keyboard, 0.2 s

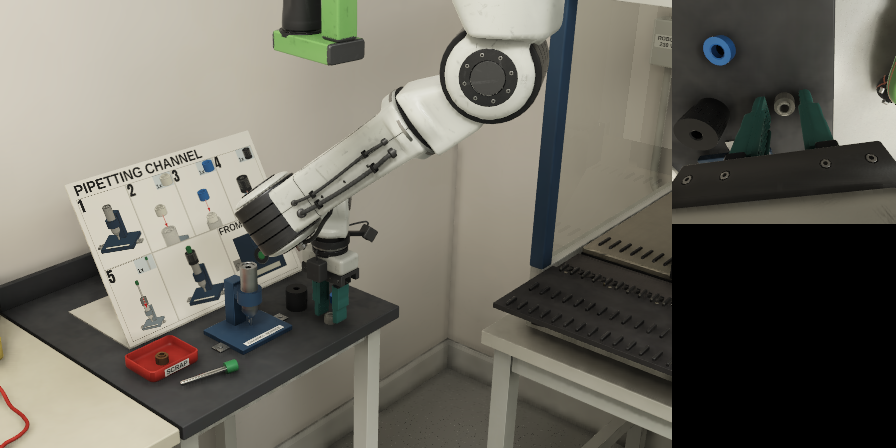R -10 819 1492, 0 100 0, 75 0 -66, 33. Base. Camera 840, 0 40 92, 100 0 0

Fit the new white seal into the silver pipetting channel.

> f3
